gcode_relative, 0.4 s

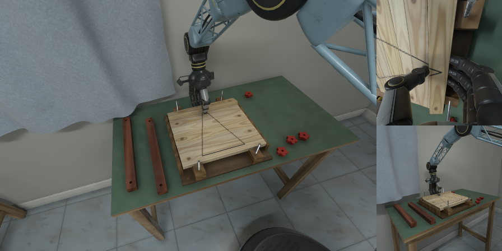R 813 -36 843, -26 8 -96, 91 -30 -27, 41, tips 0 -34 175, 30 30 178, 0 30 178, -30 30 178. Base. Camera 330 337 1385, 58 -34 -74, -56 -83 -5

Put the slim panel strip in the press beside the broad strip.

G91 G1 X0.4 Y-0.3 Z-2.7 A0.0 B0.0 C0.0 S42.7
M100 (thumb) 0.0 -16.2 4.0
M100 (index) 0.0 10.1 2.1
M100 (middle) 0.0 9.1 2.1
M100 (ring) 0.0 10.4 2.7
